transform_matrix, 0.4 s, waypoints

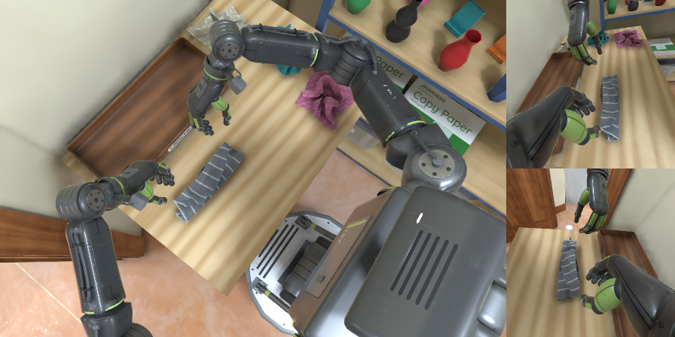R 480 -113 132, -38 4 -92, 48 86 -16, 30, tips 15 25 124, 21 69 126, 4 69 125, -13 70 122, -27 71 109. L 479 90 130, -40 -3 -92, -41 90 15, 29, tips 15 -25 125, 21 -69 125, 4 -69 126, -13 -70 122, -28 -71 110. Base. Camera 227 96 933, 14 -21 -97, -81 -59 1
right matrix: -0.790 0.477 -0.384 0.480 0.504 0.863 0.036 -0.113 0.349 -0.165 -0.923 0.132; gripper: 0.030; thumb: 0.015 0.025 0.124; index: 0.021 0.069 0.126; middle: 0.004 0.069 0.125; ring: -0.013 0.070 0.122; little: -0.027 0.071 0.109
left matrix: -0.820 -0.409 -0.401 0.479 -0.436 0.900 -0.026 0.090 0.371 0.153 -0.916 0.130; gripper: 0.029; thumb: 0.015 -0.025 0.125; index: 0.021 -0.069 0.125; middle: 0.004 -0.069 0.126; ring: -0.013 -0.070 0.122; little: -0.028 -0.071 0.110
base: 0.000 0.000 0.000

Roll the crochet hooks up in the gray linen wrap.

right matrix: -0.769 0.556 -0.316 0.480 0.575 0.817 0.038 -0.117 0.279 -0.153 -0.948 0.135; thumb: 0.015 0.024 0.124; index: 0.021 0.070 0.126; little: -0.027 0.072 0.109
left matrix: -0.816 -0.477 -0.326 0.479 -0.497 0.867 -0.023 0.095 0.294 0.143 -0.945 0.133; gripper: 0.030; index: 0.021 -0.068 0.125; middle: 0.004 -0.070 0.126; ring: -0.013 -0.069 0.122; little: -0.028 -0.072 0.110
